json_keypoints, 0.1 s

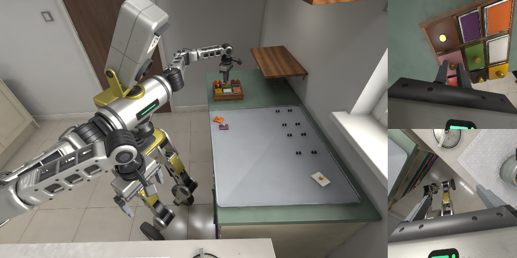R 320 -244 243, 0 0 -100, 0 -100 0, 110. L 68 715 75, 0 0 -100, 5 -100 0, 22. Base. Camera 634 -375 753, -47 57 -67, 82 57 -8
{"right": {"points": [319.6, -244.0, 362.8, 319.6, -179.0, 242.8, 319.5, -309.0, 242.8]}, "left": {"points": [67.5, 715.1, 194.6, 68.8, 694.3, 74.5, 66.8, 736.0, 74.6]}, "base": [0.0, 0.0, 0.000]}

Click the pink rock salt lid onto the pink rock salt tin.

{"right": {"points": [319.5, -244.1, 362.5, 319.5, -179.0, 242.6, 319.6, -309.0, 242.5]}, "left": {"points": [70.9, 712.5, 218.5, 72.3, 691.9, 98.5, 70.3, 733.6, 98.6]}, "base": [-0.1, -0.1, 0.000]}
